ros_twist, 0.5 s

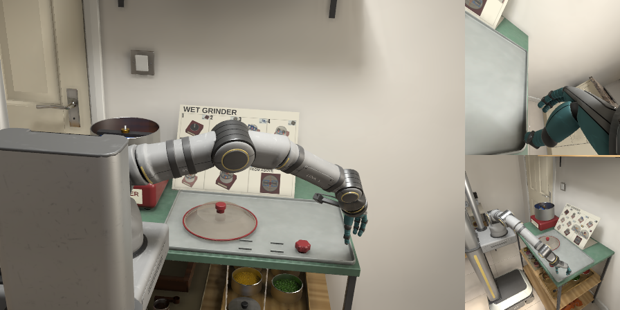R 306 -569 868, 1 0 -100, 81 -59 1, 47, tips 13 9 105, 20 69 105, 6 69 105. Base. Camera -789 -311 1506, 93 6 -37, 8 -100 4

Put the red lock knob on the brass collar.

twist: {linear: {x: 0.000, y: 0.002, z: 0.001}, angular: {x: 0.00, y: 0.00, z: 0.00}}
gripper: {position: 0.047}
thumb: {thumb_x: 0.000, thumb_y: 0.000, thumb_z: 0.000}
index: {index_x: 0.000, index_y: 0.000, index_z: 0.000}
middle: {middle_x: 0.000, middle_y: 0.000, middle_z: 0.000}
cmd_vel: {linear: {x: 0.011, y: 0.234}, angular: {z: 0.000}}
